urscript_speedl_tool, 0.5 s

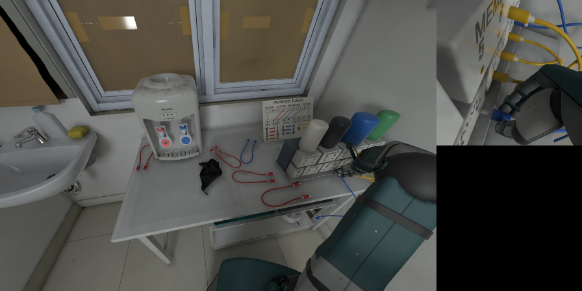R 621 606 468, -31 88 36, 95 31 5, 7, tips 13 35 124, 21 58 125, 3 57 126. Base. Camera 1397, 0 66 75, 100 0 0

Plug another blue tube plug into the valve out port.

speedl(in_tool([0.008, 0.001, 0.007, 0.10, -0.11, 0.07]), a=5)
rq_move(255)
set_thumb([0.000, 0.000, 0.000])
set_index([0.000, 0.000, 0.000])
set_middle([0.000, 0.000, 0.000])
set_base([0.000, 0.000, 0.000])
